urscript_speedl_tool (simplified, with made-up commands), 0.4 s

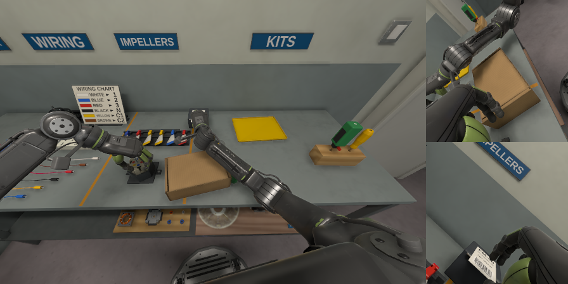R -83 454 576, -8 74 67, -20 -67 72, 28, tips 15 26 124, 23 68 125, 7 69 125, -10 40 66, -21 39 60. L -257 413 277, -1 100 0, -97 -1 -25, 32, tips 15 -23 124, 24 -70 125, 6 -71 125, -10 -40 66, -21 -39 60. Base. Head -12 46. Camera 568, 0 72 69, 100 0 0

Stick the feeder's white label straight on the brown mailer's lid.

right: speedl(in_tool([-0.005, -0.013, 0.051, -0.15, -0.17, 0.41]), a=5)
right: rq_move(181)
right: set_thumb([0.000, 0.000, 0.000])
right: set_index([0.000, 0.000, 0.000])
right: set_middle([0.000, 0.000, 0.000])
right: set_ring([0.000, 0.000, 0.000])
right: set_little([0.000, 0.000, 0.000])
left: speedl(in_tool([0.000, 0.000, 0.000, 0.00, 0.00, 0.00]), a=5)
left: rq_move(169)
left: set_thumb([0.000, 0.000, 0.000])
left: set_index([0.000, 0.000, 0.000])
left: set_middle([0.000, 0.000, 0.000])
left: set_ring([0.000, 0.000, 0.000])
left: set_little([0.000, 0.000, 0.000])
set_base([0.000, 0.000, 0.000])
set_head([0.00, 0.00])
